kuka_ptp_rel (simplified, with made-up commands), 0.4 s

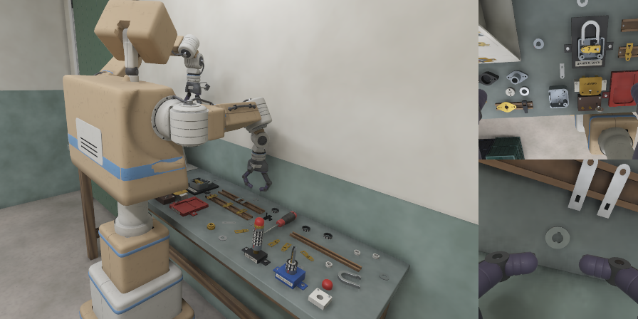R joints 93 -3 -121 50 -64 20 43, 502 -124 50, 6 2 -100, -26 97 0, 33, tips 0 -25 130, 0 25 130. L joints 136 17 -115 88 -84 43 -117, 400 206 326, 0 0 -100, 0 -100 0, 126, tips 0 75 146, 0 -74 147. Torso joints 551. Base. Camera -397 -853 569, 69 65 -32, 70 -71 7

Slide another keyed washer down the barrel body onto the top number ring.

R: PTP_REL {A1 -0.64, A2 -0.35, A3 -0.35, A4 -0.86, A5 0.39, A6 0.04, A7 -0.25}
R: GRIP(33.9)
